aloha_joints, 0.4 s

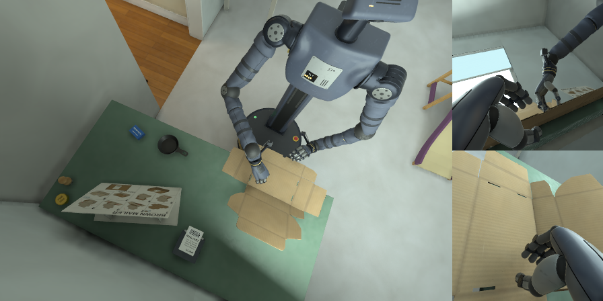R joints 34 19 -58 85 49 -56 -19, 488 10 831, -2 -3 -100, 41 91 -3, 26, tips 15 26 124, 21 67 126, 4 67 125, -12 67 122, -28 70 109. L joints 0 27 -76 53 -137 -95 165, 298 123 786, 84 -51 -16, -13 8 -99, 40, tips 15 -19 124, 21 -74 125, 4 -74 125, -13 -75 121, -27 -77 110. Torso joints 798. Base. Camera 791 -95 1981, -27 -9 -96, -49 87 5
[-0.007, 0.467, -1.329, 0.923, -2.385, -1.656, 2.874, 0.42, 0.015, -0.019, 0.124, 0.021, -0.074, 0.125, 0.004, -0.074, 0.125, -0.013, -0.075, 0.121, -0.027, -0.077, 0.110, 0.588, 0.333, -1.007, 1.491, 0.851, -0.986, -0.324, 0.27, 0.015, 0.026, 0.124, 0.021, 0.067, 0.126, 0.004, 0.067, 0.125, -0.012, 0.067, 0.122, -0.028, 0.070, 0.109, 0.798, 0.000, 0.000, 0.000]

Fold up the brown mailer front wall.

[0.051, 0.454, -1.323, 0.887, -2.364, -1.627, 2.921, 0.42, 0.016, -0.020, 0.124, 0.021, -0.075, 0.125, 0.004, -0.074, 0.125, -0.013, -0.075, 0.121, -0.027, -0.077, 0.110, 0.564, 0.311, -1.020, 1.406, 0.851, -0.914, -0.376, 0.27, 0.015, 0.026, 0.125, 0.021, 0.068, 0.126, 0.004, 0.067, 0.125, -0.012, 0.067, 0.122, -0.028, 0.069, 0.110, 0.798, 0.000, 0.000, 0.000]
